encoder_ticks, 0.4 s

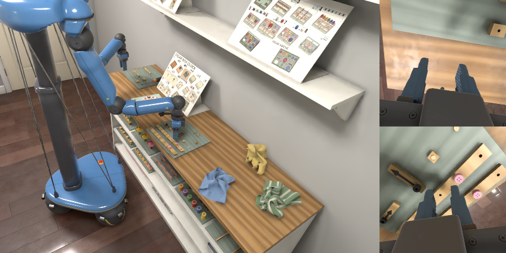R joints 14 15 88 0 -103 5, 514 -327 863, 0 0 -100, -33 -94 0, 26. L joints 45 1 113 1 -110 -31, 336 472 904, 6 4 -100, 25 -97 -3, 44. Torso joints 730. Base. Camera 117 -1449 1862, 31 73 -61, 94 -32 10
2213,2220,3045,2051,879,2101,26,2566,2056,3338,2057,798,1700,44,730,0,0,2048

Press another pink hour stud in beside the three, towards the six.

2254,2235,3017,2048,892,1968,26,2566,2056,3337,2057,798,1700,44,730,0,0,2048
